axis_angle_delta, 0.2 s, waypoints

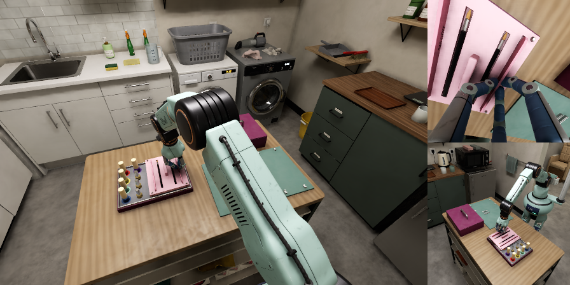R 617 -44 67, 2 -9 -100, -29 -95 8, 6, tips 0 -9 147, 11 7 147, -9 7 147. Base. Head -34 41. Camera 38 162 724, 62 -42 -66, -57 -82 0

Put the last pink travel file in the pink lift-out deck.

position: 0.0 0.0 -0.4; rotation: 0.35 0.94 0.00 2.1; gripper: 0.0; thumb: 0.0 0.9 -0.4; index: 0.1 -0.5 -0.1; middle: 0.3 -0.5 -0.3
base: 0.0 0.0 0.0
